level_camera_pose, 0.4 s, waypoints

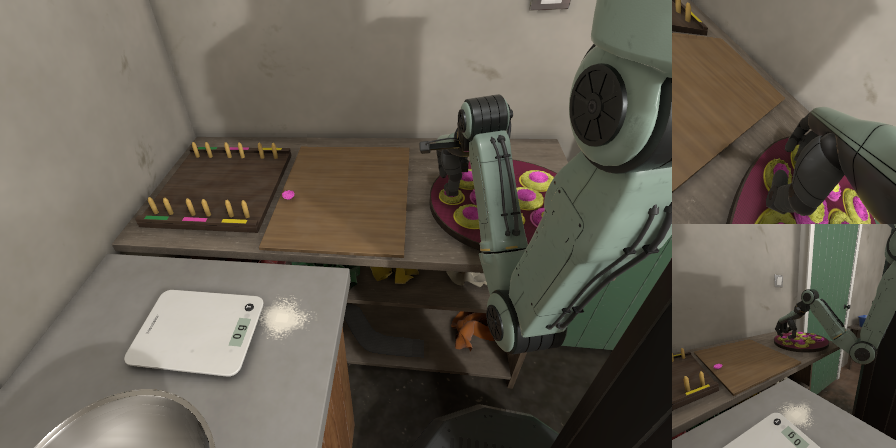R 208 584 786, 1 100 1, 0 -1 100, 21, tips 23 28 129, 22 84 131, 8 52 89, -13 49 79. Base. Camera 642, -5 66 75, 100 8 0
R552646447501600501500499600021t500500500i500500500m500500500r500500500 B500500500

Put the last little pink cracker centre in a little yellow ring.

R513644452500600500490500599020i500499500
